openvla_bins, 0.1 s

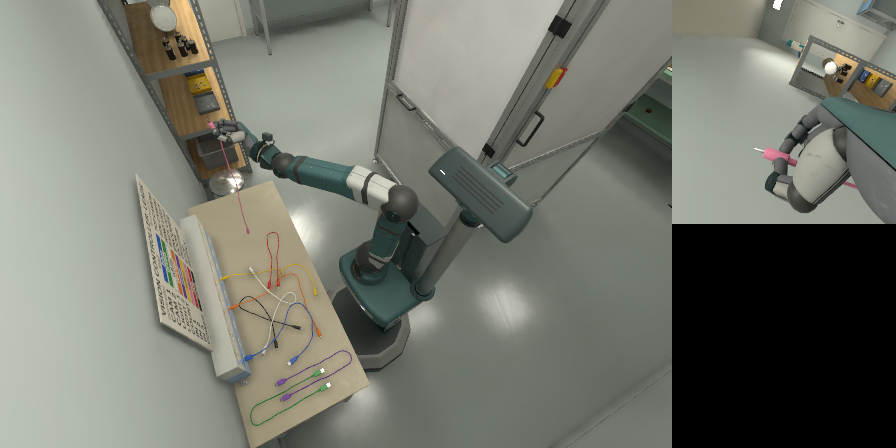R -363 -277 892, -92 -4 -38, -22 -75 62, 2, tips 18 34 106, 18 56 109, 7 45 63. Base. Camera 1283, 1 -54 -84

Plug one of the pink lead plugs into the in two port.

128 128 128 128 128 128 0 128 128 128 128 128 128 128 128 128 128 128 128
